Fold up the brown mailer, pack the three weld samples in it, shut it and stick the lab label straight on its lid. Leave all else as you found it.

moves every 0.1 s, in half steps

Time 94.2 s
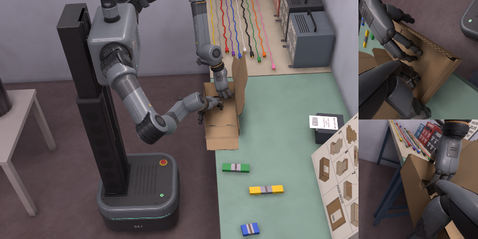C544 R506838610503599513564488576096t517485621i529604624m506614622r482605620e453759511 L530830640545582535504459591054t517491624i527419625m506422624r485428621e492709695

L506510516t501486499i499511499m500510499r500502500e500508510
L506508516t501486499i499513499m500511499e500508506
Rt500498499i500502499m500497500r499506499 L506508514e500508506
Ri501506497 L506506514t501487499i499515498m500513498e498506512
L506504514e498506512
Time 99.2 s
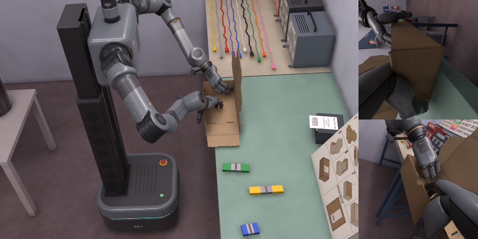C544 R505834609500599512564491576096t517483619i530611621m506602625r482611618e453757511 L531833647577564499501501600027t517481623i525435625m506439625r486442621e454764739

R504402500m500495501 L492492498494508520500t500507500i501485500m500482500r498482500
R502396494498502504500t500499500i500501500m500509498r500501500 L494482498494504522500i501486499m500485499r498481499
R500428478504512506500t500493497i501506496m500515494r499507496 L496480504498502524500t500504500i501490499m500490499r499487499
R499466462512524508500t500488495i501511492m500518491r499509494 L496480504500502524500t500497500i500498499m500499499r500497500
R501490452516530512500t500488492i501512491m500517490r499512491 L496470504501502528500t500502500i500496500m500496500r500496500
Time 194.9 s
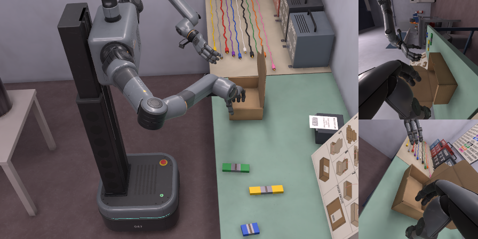C544 R532807586514599500536494593061t516508623i527585625m506586625r484585621e454737506 L518804673581555482503527596061t517492623i527415625m506415625r484414621e437723752

R465486457506532514500e449468475
R467488455506532512500e447468477
R473492455504534510500
R477494459502536506500
R481498460502536504500
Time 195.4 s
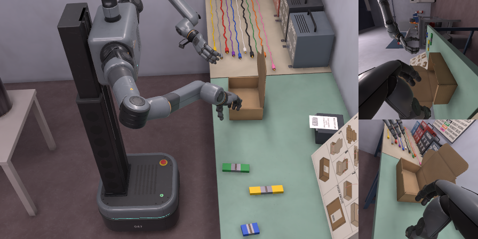C544 R524804575506600502564495576061t516508623i527585625m506586625r484585621e440729501 L518804673581555482503527596061t517492623i527415625m506415625r484414621e437723752

R483500462500536502500
R485502462498536500500
R487502460498536500500
R487504460500536502500
R487504460500536500500
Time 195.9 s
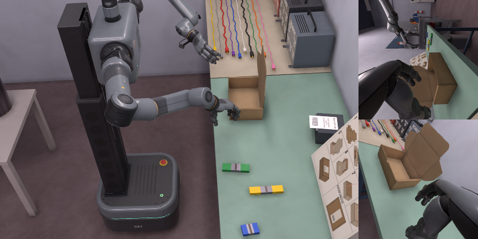C544 R520804564505600500586495550061t516508623i527585625m506586625r484585621e431724499 L518804673581555482503527596061t517492623i527415625m506415625r484414621e437723752

R487504460498536500500
R489502460498536500500
R489502460500536500500
R489502464500534500500
R491502478500522500500
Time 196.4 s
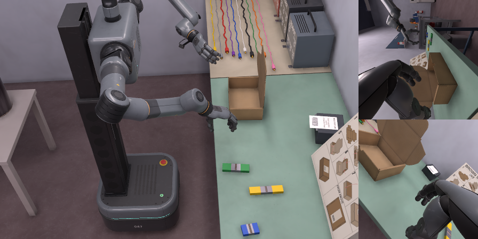C544 R517805553505600498598495519061t516508623i527585625m506586625r484585621e425720499 L518804673581555482503527596061t517492623i527415625m506415625r484414621e437723752

hold
hold
hold
hold
R500500498 L500496498500498500500
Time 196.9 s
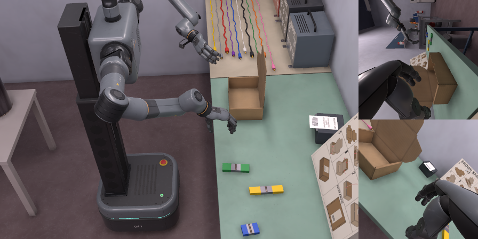C544 R516805552505600498599495516061t516508623i527585625m506586625r484585621e425719500 L518804673581555482503527596061t517492623i527415625m506415625r484414621e437723752

L502492496496496500500
L504488494494496500500
L506482492492492502500
L510478492488490502500
L512472490486488502500
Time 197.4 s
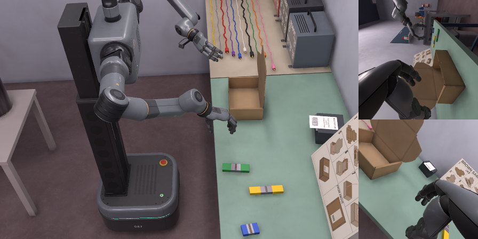C544 R516805552505600498599495516061t516508623i527585625m506586625r484585621e425719500 L520799671582555483496535594061t517492623i527415625m506415625r484414621e436723752

L516468492484484504500
L518466494484482504500
L520464497482480504500e490510502
L524462501480478507500
L526464507480474509500
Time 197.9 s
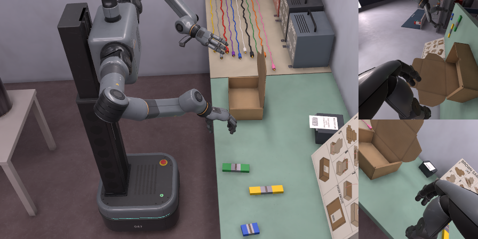C544 R516805552505600498599495516061t516508623i527585625m506586625r484585621e424719500 L525790671581558489476549584061t517492623i527415625m506415625r484414621e434725753

L528464513482472508500
L529470519482472510500e492504502
L529476523482470512500e492510502
L527484531482470516500e490508502
L525490535484470518500e492502502
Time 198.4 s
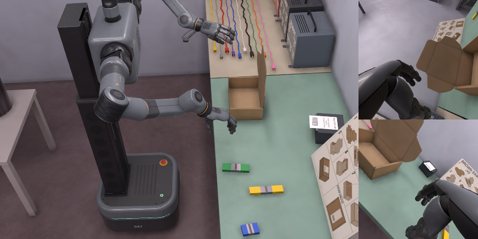C544 R516805552505600498599495516061t516508623i527585625m506586625r484585621e424719500 L533783677574568500449556565061t517492623i527415625m506414625r484414621e433725753

L519498538485470522500e494500500
L515508540487470524500e492504502
L509516542489472526500e490506502
L503522540489474526500e494502500
L495528536489476528500e494500500
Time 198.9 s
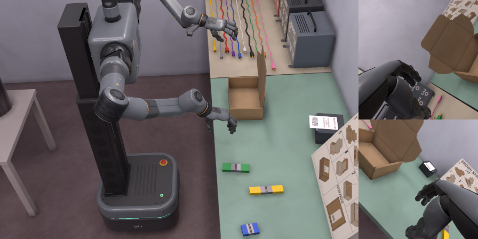C544 R516805552505600498599495516061t516508623i527585625m506586625r484585621e424719500 L535788688554584507422546542061t517492623i527415625m506414625r484414621e431726753

L489534532491478530500e496500500
L485536528491482530500e492502502
L481536525491484530500e492502502
L474536519491486528500e494500500
L472532513493490526500e494500500
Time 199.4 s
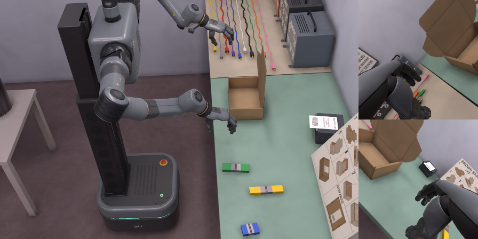C544 R516805552505600498599495516061t516508623i527585625m506586625r484585621e424719500 L529798695527596505407525526061t517492623i527415625m506414625r484414621e429726754

L472532511493492526500e496498500
L472528507493494524500e496500500
L476522503495496520500e498500500
L478520501494496516500e498500500
L482514500496496512500e498500500
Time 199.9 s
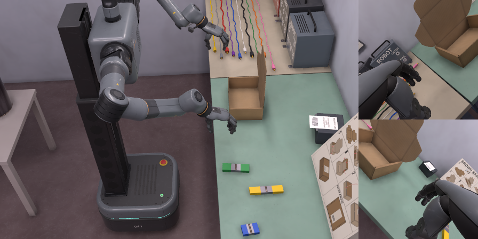C544 R516805552505600498599495516061t516508623i527585625m506586625r484585621e424719500 L522805696509600500402508520061t517492623i527415625m506414625r484414621e428726754

L486510500498498508500e498500500
L492506500498500506500e496500502
L496502500
hold
hold
hold
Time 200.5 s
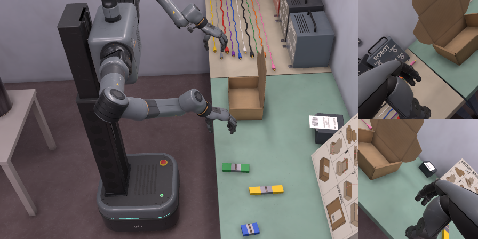C544 R516805552505600498599495516061t516508623i527585625m506586625r484585621e424719500 L520806696505600499402505520061t517492623i527415625m506414625r484414621e427726754

B507500500
B521500500
B534500500
B536500500
B528500500
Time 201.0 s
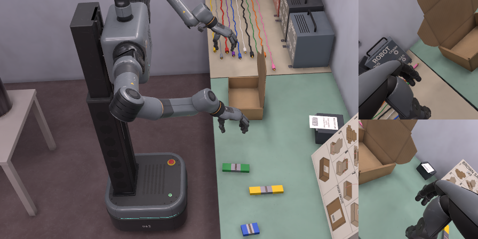C544 R529805552505600498599495516061t516508623i527585625m506586625r484585621e436719499 L532806696505600499402505520061t517492623i527415625m506414625r484414621e439726753

hold
hold
hold
hold
hold
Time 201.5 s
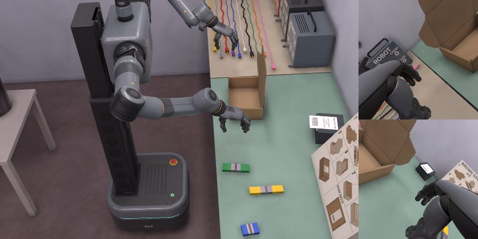C544 R530805552506600498599494516061t516508623i527585625m506586625r484585621e439719499 L534805695506600499402506520061t517492623i527415625m506414625r484414621e442726753

hold
hold
hold
hold
hold
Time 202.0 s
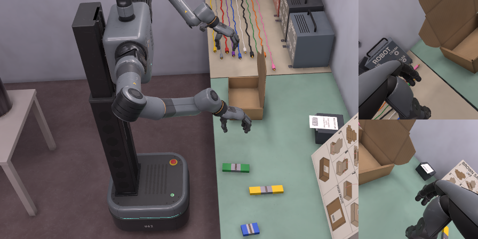C544 R531805552506600498599495516061t516508623i527585625m506586625r484585621e440719499 L534806696505600499402505520061t517492623i527415625m506414625r484414621e442726753

E498498
E485485
E470470
E464465
E474474
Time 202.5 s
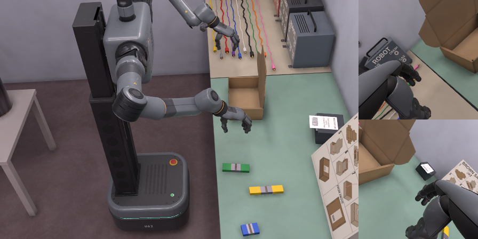C544 R531805552506600498599495516061t516508623i527585625m506586625r484585621e440719499 L535806696505600499402505520061t517492623i527415625m506414625r484414621e442726753

hold
hold
hold
hold
hold
hold
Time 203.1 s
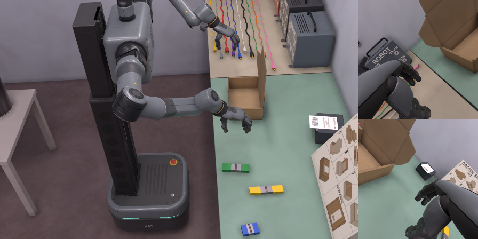C544 R531805552505600498599495516061t516508623i527585625m506586625r484585621e439719499 L535806696505600499402505520061t517492623i527415625m506414625r484414621e442726753

R498506490500486500500t500503500i500499500r500499500
R497510480500470502500t500501500m500498500
R496510474500464502500
R498508474500464502500i500499500r500499500
R500510474500466502500
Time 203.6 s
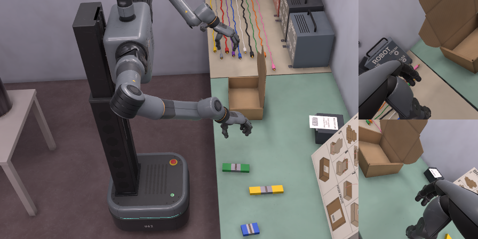C544 R530807547504600499592497539058t517509623i527584625m506584625r484585621e438716500 L535806695505600499402505520061t517492623i527415625m506414625r484414621e442726753

R500510474500466500500
R500510474498466500500
R498510474498466500500
R496512476498466502500
R496510476498466502500
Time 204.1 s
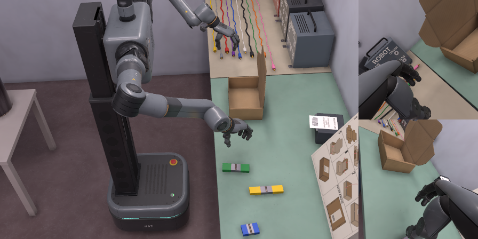C544 R530811540504600499575498566058t517509623i527584625m506584625r484584621e440715500 L535806696505600499402505520061t517492623i527415625m506414625r484414621e442726753

R496510476500464502500
R496510476500464502500
R498510474498464502500
R498510474498464502500
R498512474501464504500
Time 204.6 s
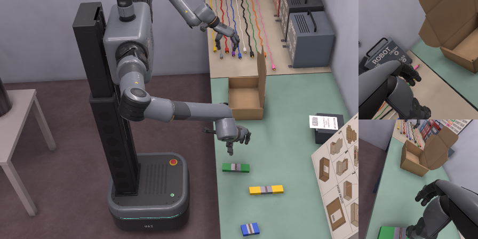C544 R529813534503600500552499586058t517509623i527584625m506584625r484584621e444720499 L535806696505600499402505520061t517492623i527415625m506414625r484414621e442726753

R498512474500464502500
R498512474500464502500
R496512476498466502500
R498524478498472502500
R499536482498478502500
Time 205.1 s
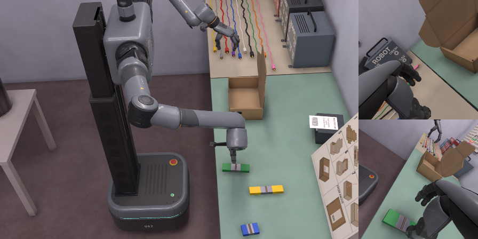C544 R529817527501600500519500598058t517509623i527584625m506584625r484584621e449729499 L535806696505600499402505520061t517492623i527415625m506414625r484414621e442726753

R498530490500486502500
hold
hold
hold
hold
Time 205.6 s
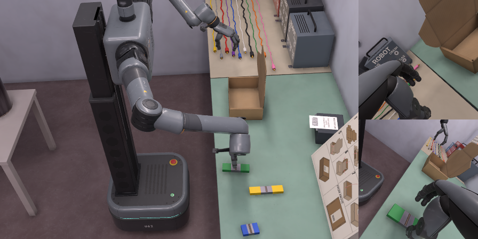C544 R528821525500600501513499599058t517509623i527584625m506584625r484584621e451732500 L535806696505600499402505520061t517492623i527415625m506414625r484414621e442726753

hold
R502500500
R502500498
hold
hold
hold
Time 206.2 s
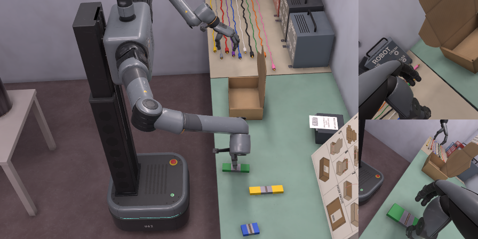C544 R529821525500600501513500599058t517509623i527584625m506584625r484584621e452732500 L535806696505600499402505520061t517492623i527415625m506414625r484414621e442726753

R501532504
R501562508e519528505
R501562508
R503544504
R500536502
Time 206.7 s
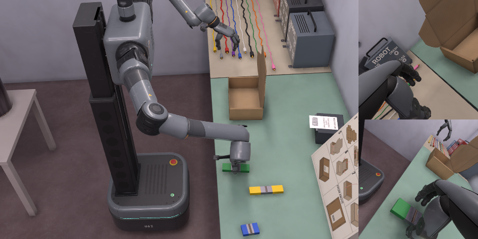C544 R529833526499600501513499599058t517509623i527584625m506584625r484584621e455738501 L535806695505600499402505520061t517492623i527415625m506414625r484414621e442726753

R498528500
R498516500
hold
Rt500506500i500495500m500495500r500495500
hold
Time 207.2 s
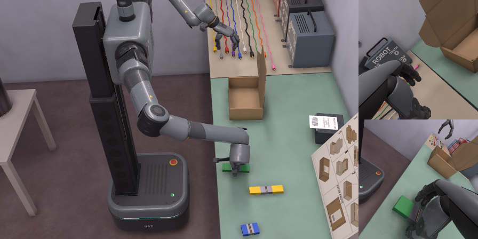C544 R529836527500600501513499599058t517509623i527584625m506583624r484583621e456740501 L535806696505600499402505520061t517492623i527415625m506414625r484414621e442726753

Rr500495500
Rt500505500i500495500m500495500r500495500
Rt500505500m500495500r500495500
Ri500495500m500495500r500495500
Rt500505500i500495500m500495500r500495500
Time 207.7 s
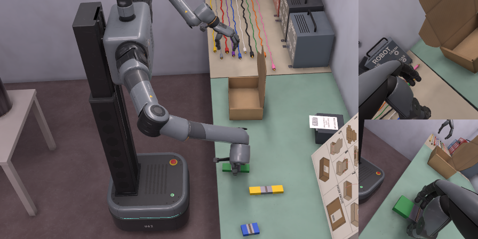C544 R529836527500600500513500599048t516513623i527580625m506576624r485576621e456740501 L535806696505600499402505520061t517492623i527415625m506414625r484414621e442726753

Ri500495500m500495500r500495500
Rt501505500i500495500m500495500r500495500
Rt501505500i499495500m500495500r500495500
Rt501505500i499495500m500495500r500495500
Rt500505500i499494500m500495500r500495500
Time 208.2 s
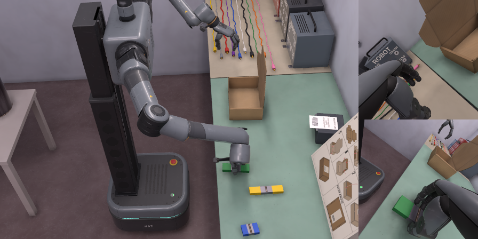C544 R529836527500600501513499599039t517516623i526576625m506568625r486568621e456740501 L535806696505600499402505520061t517492623i527415625m506414625r484414621e442726753

Rt500505500i499494500m500501500r500499500
Rt500501500i499494500m500502500
Ri499493500
Ri499492499
Ri499492499
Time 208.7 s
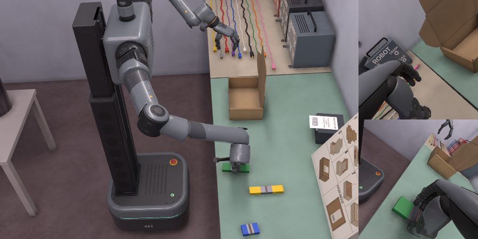C544 R529836527500600501513499599037t517517624i526571626m506569625r486567621e456740501 L535806696505600499402505520061t517492623i527415625m506414625r484414621e442726753

Ri499492499
Ri499494500
Rt501516498i499493498m500496499r500497499
Rt503531492i499485495m500491497r500495499
Rt504542485i498479491m500488496r500494498
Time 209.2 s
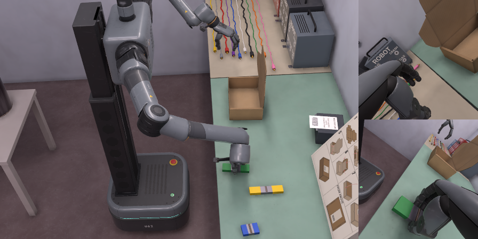C544 R529836527500600501513499599031t517519624i525566625m506567624r486566621e456740501 L535806696505600499402505520061t517492623i527415625m506414625r484414621e442726753

Rm500490496
Rt505541485i498477491m500489496r500494498
R498508500500500500500
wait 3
R498498498
R500484498
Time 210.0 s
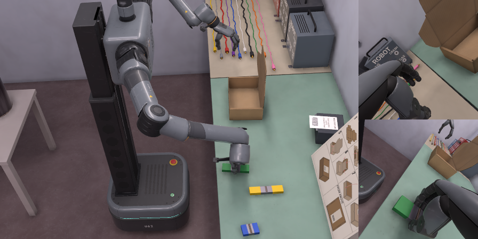C544 R529836526500600500513500599029t516521623i525566625m506566624r486566621e456740501 L535806696505600499402505520061t517492623i527415625m506414625r484414621e442726753

R500466500
R502454502
R500460502
hold
R500494500
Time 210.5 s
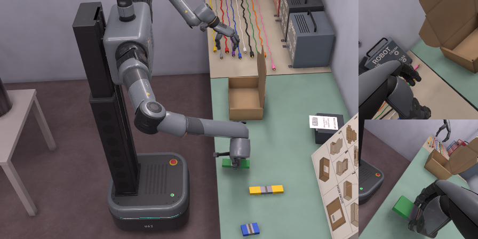C544 R529828526500600500513500599029t517521624i525566625m506566624r486566621e454736500 L535806696505600499402505520061t517492623i527415625m506414625r484414621e442726753

hold
hold
R500460510500504500500
R504428526500510500500
R511438551500520498500
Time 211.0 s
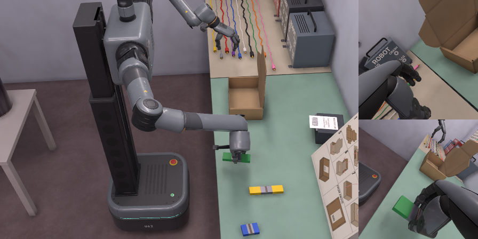C544 R530819530500600500519500598029t517521624i525566625m506566624r486566621e452731500 L535806695505600499402505520061t517492623i527415625m506414625r484414621e442726753

R513468577500532500500
R515484587500538500500
R517486586500538500500
R515486589500538500500
R515484591500538500500
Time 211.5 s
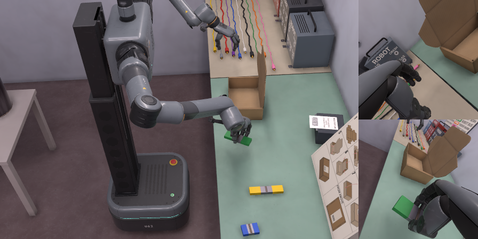C544 R534816553499600500551501586029t517521624i525566625m506566624r486566621e451728500 L535806695505600499402505520061t517492623i527415625m506414625r484414621e442726753

R516484593500538498500e517502503
R516484593502536498500
R514484593502536498500
R513486591500538500500
R515486591500538498500
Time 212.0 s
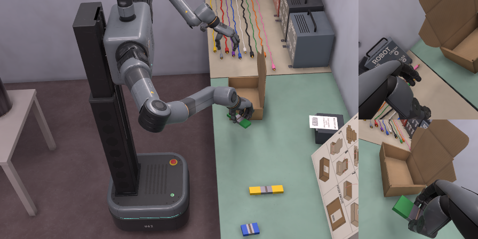C544 R538812577499600500578501563029t517521624i525566625m506566624r486566621e457735501 L535806695505600499402505520061t517492623i527415625m506414625r484414621e442726753

R517484590500538498500
R517486590500538498500
R519488590500538498500
R519492590500538500500
R521494590500538500500
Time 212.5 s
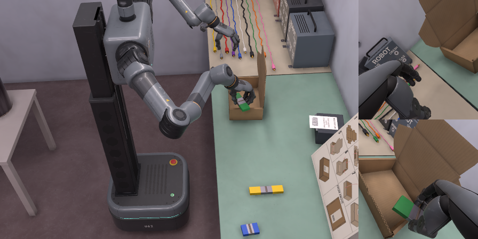C544 R543810601499600500595501531029t517521624i525566625m506566624r486566621e472755512 L535806695505600499402505520061t517492623i527415625m506414625r484414621e442726753

R523498587500538498500
R523502587500538498500e568548592
R524506585498538500500e565538599
R523512579498536500500e553532601
R518534560500526500500e529528578
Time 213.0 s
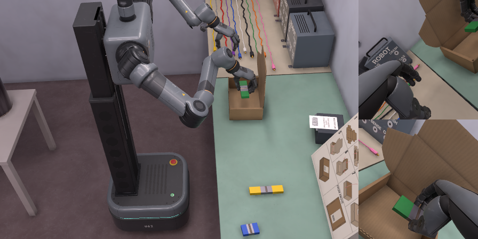C544 R550812624500600500600500498029t517521624i525566625m506566624r486566621e489768537 L535806696505600499402505520061t517492623i527415625m506414625r484414621e442726753

R514562536500514500500e509528551
R511586514500506500500e495530529
R506594501e487530518
R502576498e488524510
R500550498t503531490i499482494m500491497r500496499e491514506
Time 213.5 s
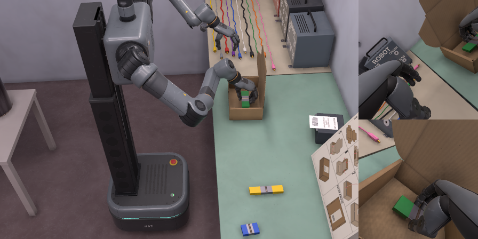C544 R552832627499600500600501493029t517521624i525566625m506566624r486566621e489775546 L535806695505600499402505520061t517492623i527415625m506414625r484414621e442726753

R498524498t501511498i500494498m500497499r500499500
R498506498t500499500i500501500m500501500r500501500
Rt500499500i500501500r500501500
Rt500499500i500502500m500502500r500502500
Rt500498500i500502500m500502500r500503500
Rt500496500i501506500m500506500r499506500
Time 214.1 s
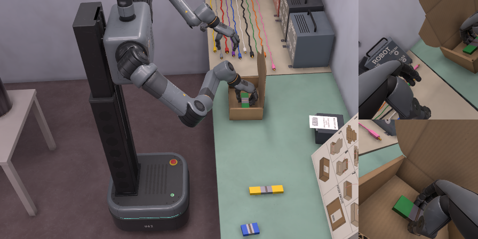C544 R552835627500600500600500493034t517518624i525568625m506568624r486568621e488776546 L535806696505600499402505520061t517492623i527415625m506414625r484414621e442726753

Rt500493500i501513500m500511500r499511500
Rt500496500i501514500m500509500
Rt500499500i501512499
Ri501507499
Ri500502500m500501500
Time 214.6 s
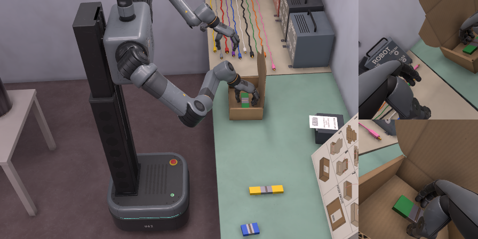C544 R552835627500600500600500493051t517513624i527584624m506578624r485579621e488776546 L535806696505600499402505520061t517492623i527415625m506414625r484414621e442726753

Ri500497501
Ri499495501
Rm500502501
Ri500496500m500501500
Ri500496500
hold
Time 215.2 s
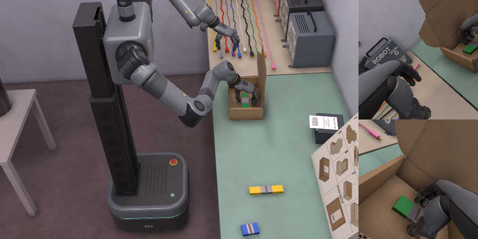C544 R552835627500600500600500493050t517514624i527579625m506580624r485579621e488776546 L535806696505600499402505520061t517492623i527415625m506414625r484414621e442726753

hold
R496458501
R494414499t500499500i500501500m500502500r500502500
R495398493i500503500e517466481
R495412481498504500500m500501500
